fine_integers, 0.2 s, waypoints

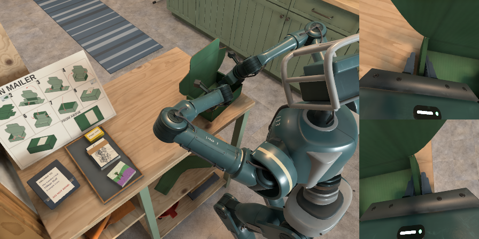R 498 -113 874, 59 6 -80, 12 -99 1, 12. L 473 102 885, 65 10 -76, 9 -99 -5, 21. Base. Camera -90 662 1761, 48 -41 -77, -67 -75 -2
49835,-11327,87433,-29522,-1762,-9784,1218,47321,10173,88536,-28679,-1014,-10596,2106,0,0,0

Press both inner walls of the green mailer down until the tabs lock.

49781,-11359,86746,-29485,-1771,-9996,1218,47446,10456,87978,-28622,-1067,-10689,2042,3,-3,-1
